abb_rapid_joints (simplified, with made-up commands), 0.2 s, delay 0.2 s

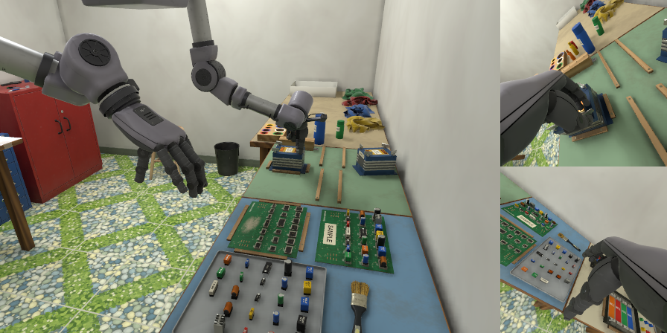R joints -67 54 136 -18 -39 68, 219 -351 1069, 0 0 -100, 100 0 0, 96, tips 15 -12 123, 26 105 124, 5 106 125, -16 106 122, -40 102 103. L joints 0 -1 71 -38 -81 110, 363 369 876, 0 0 -100, 18 -98 0, 18, tips 15 -31 124, 22 -63 125, 5 -63 125, -11 -40 66, -27 -38 59. Torso joints 686. Base. Camera 497 -810 1316, -25 88 -40, 96 27 -2
T_ROB_R: MoveAbsJ [-66.6,54.3,135.6,-17.8,-39.3,67.6], v10, fine, tool0;
T_ROB_R: g_MoveTo 96.0;
T_ROB_R: Set_thumb [15.0,-12.1,123.1];
T_ROB_R: Set_index [25.9,105.4,124.4];
T_ROB_R: Set_middle [5.0,106.3,125.3];
T_ROB_R: Set_ring [-16.1,106.2,121.7];
T_ROB_R: Set_little [-39.7,102.0,103.2];
T_ROB_L: MoveAbsJ [0.4,-1.3,70.6,-38.3,-81.2,110.1], v10, fine, tool0;
T_ROB_L: g_MoveTo 17.7;
T_ROB_L: Set_thumb [15.0,-30.6,124.0];
T_ROB_L: Set_index [21.9,-63.1,125.2];
T_ROB_L: Set_middle [5.0,-63.4,124.8];
T_ROB_L: Set_ring [-11.3,-40.0,66.0];
T_ROB_L: Set_little [-27.1,-37.8,59.1];
Set_torso [686.2];
Set_base [0.0,0.0,0.0];

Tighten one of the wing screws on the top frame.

T_ROB_R: MoveAbsJ [-66.6,54.2,135.6,-17.7,-39.3,67.4], v10, fine, tool0;
T_ROB_R: Set_thumb [15.0,-12.0,123.1];
T_ROB_L: MoveAbsJ [0.2,-1.4,70.6,-38.6,-80.8,109.8], v10, fine, tool0;
T_ROB_L: g_MoveTo 8.1;
T_ROB_L: Set_thumb [15.0,-35.2,124.2];
T_ROB_L: Set_index [21.8,-56.9,125.3];
T_ROB_L: Set_middle [5.0,-58.2,124.9];
T_ROB_L: Set_ring [-11.3,-40.0,65.9];
T_ROB_L: Set_little [-27.1,-37.8,59.3];
